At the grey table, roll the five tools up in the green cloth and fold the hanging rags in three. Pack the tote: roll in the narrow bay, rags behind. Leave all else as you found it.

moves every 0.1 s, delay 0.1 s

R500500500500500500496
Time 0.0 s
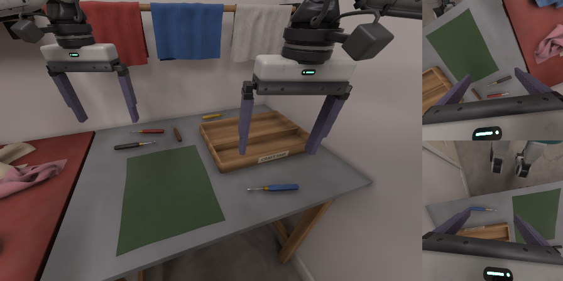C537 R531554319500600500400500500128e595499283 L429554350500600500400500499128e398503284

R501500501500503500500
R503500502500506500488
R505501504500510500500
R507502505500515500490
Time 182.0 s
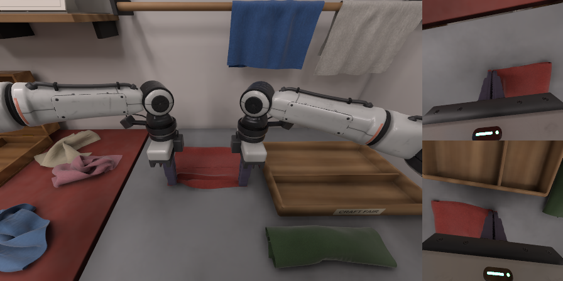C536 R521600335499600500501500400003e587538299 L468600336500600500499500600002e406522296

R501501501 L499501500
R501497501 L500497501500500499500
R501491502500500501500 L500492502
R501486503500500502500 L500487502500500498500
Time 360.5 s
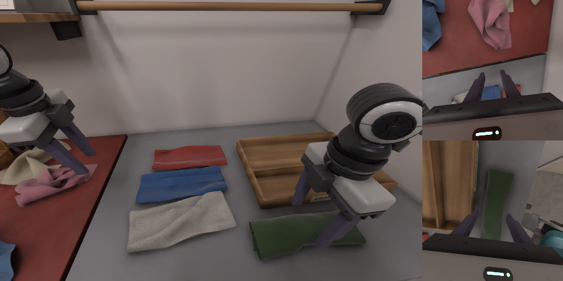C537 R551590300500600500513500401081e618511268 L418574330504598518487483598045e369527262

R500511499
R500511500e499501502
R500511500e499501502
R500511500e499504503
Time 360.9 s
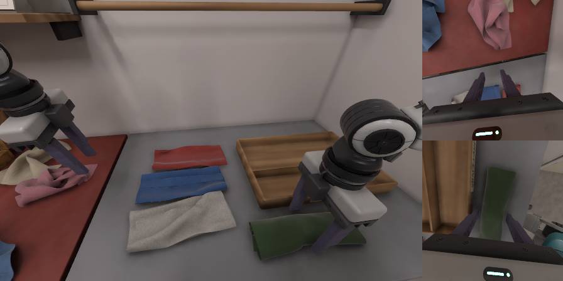C537 R551595300500600500513500401081e618513269 L418574330504598518487483598045e369527262

R500511499e500503502
hold
R500501500
R500500501
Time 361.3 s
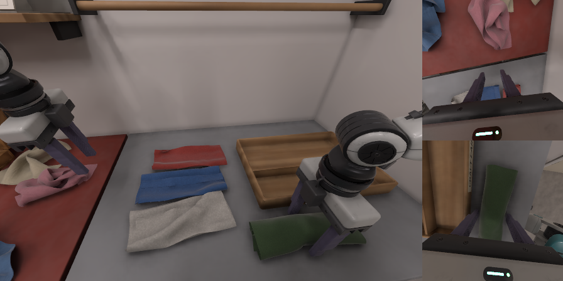C537 R551599300500600500513500401081e617513270 L418574330504598518487483598045e369527262

hold
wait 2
R500500500499500500497
R500500500499500500496
hold
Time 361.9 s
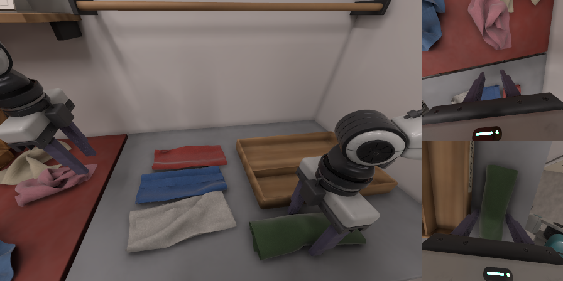C537 R551599300500600500513500401081e617513270 L418574330504598518487483598045e369527262

hold
R500500500500500500497
hold
R500500500500500500497
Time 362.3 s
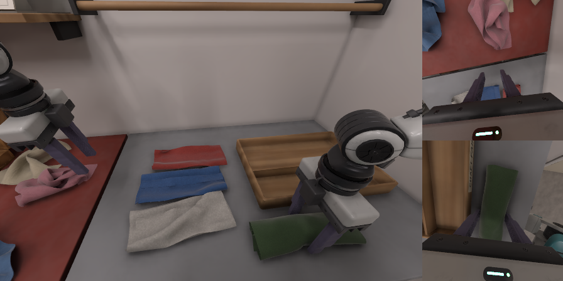C537 R551599300500600499513499401074e617513270 L418574330504598518487483598045e369527262

hold
R500500500500500500497
hold
R500500500500500500497
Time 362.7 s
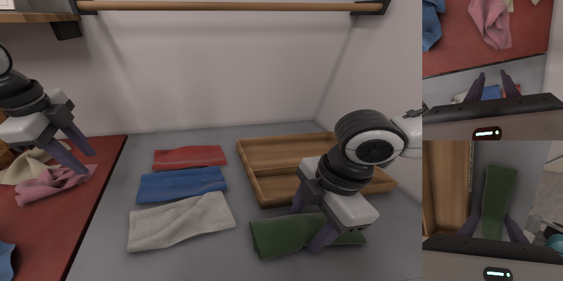C537 R551599300500600499513499401068e617513270 L418574330504598518487483598045e369527262

hold
hold
hold
R500500500500500500497
R500500500500500500508
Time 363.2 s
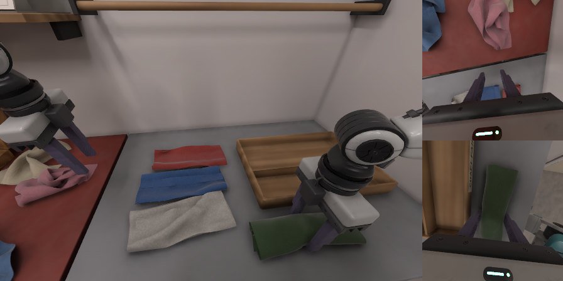C537 R551599300500600499513499401062e617513270 L418574330504598518487483598045e369527262

R500500500500500500497
hold
hold
R500500500500500500497
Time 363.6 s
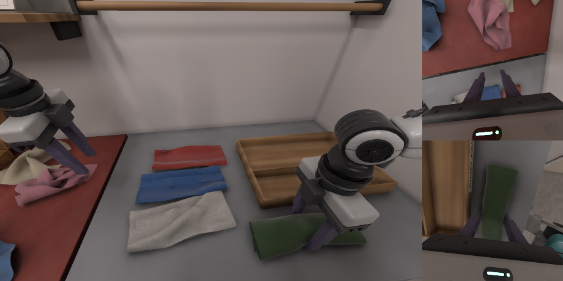C537 R551599300500600500513499401059e617513270 L418574330504598518487483598045e369527262

hold
hold
hold
hold
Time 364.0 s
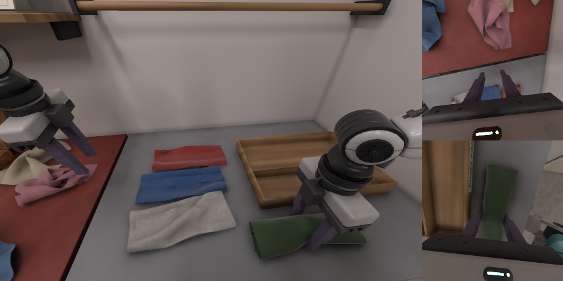C537 R551599300500600499513499401058e617513270 L418574330504598518487483598045e369527262

R500500500
hold
hold
hold
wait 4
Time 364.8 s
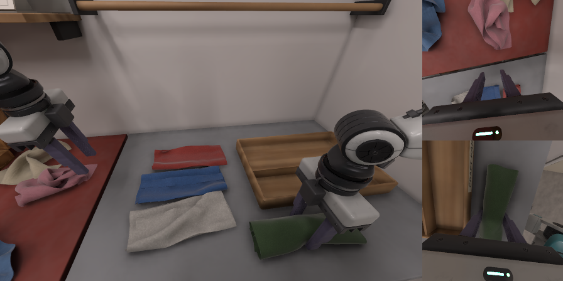C537 R551599300500600499513499401058e617513270 L418574330504598518487483598045e369527262

hold
hold
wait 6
R500497500
R500493500
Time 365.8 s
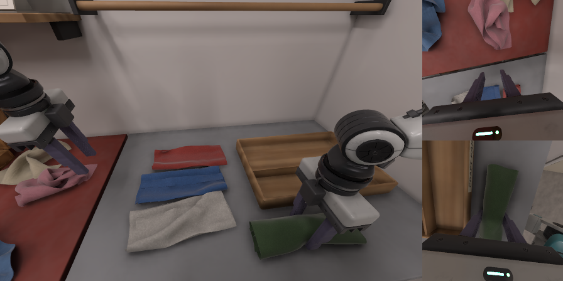C537 R551599300500600499513499401058e617513270 L418574330504598518487483598045e369527262

R500488500
R501486500500499501500
R502485500
R502485500
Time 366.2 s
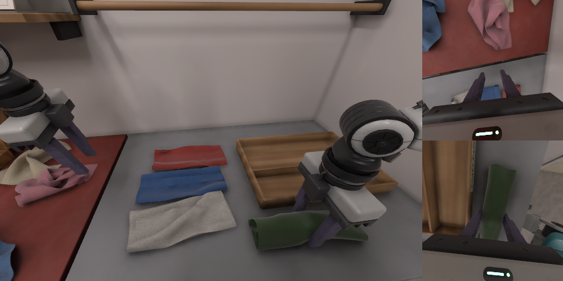C537 R551594300500600500514500401058e618513268 L418574330504598518487483598045e369527262

R503486501
R504487502
R505487503
R506487504
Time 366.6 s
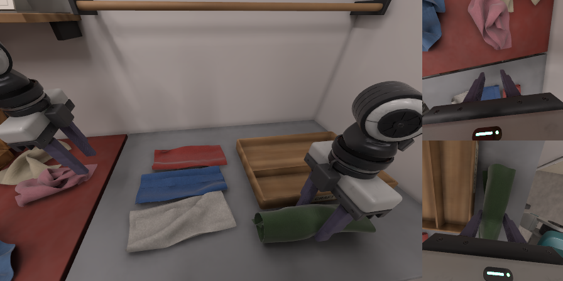C537 R552588300499600500514500401058e619512266 L418574330504598518487483598045e369527262

R508488505
R508490506
R509492507501499500500
R510493509e501499496
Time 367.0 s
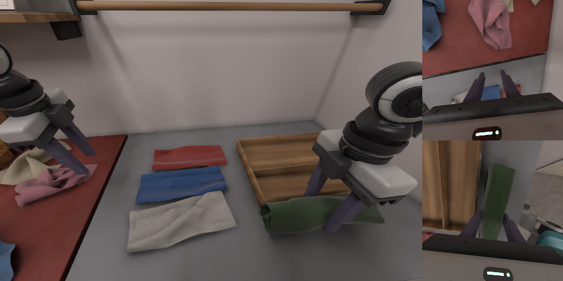C537 R555583302499600499514499401058e620511264 L418574330504598518487483598045e369527262

R510495509500500499500e500497498
R509497510e500499500
R508497511
R508497512
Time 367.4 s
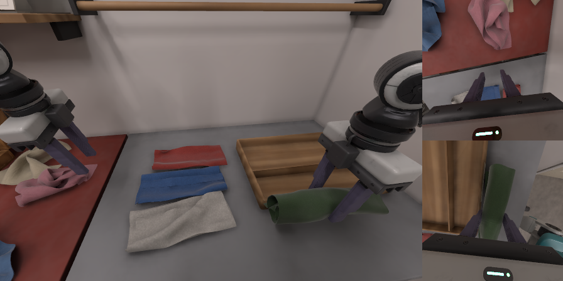C537 R560581306500600500515500401058e621511263 L418574330504598518487483598045e369527262

R508498512
R508498512
R507498512500499500500
R507499512
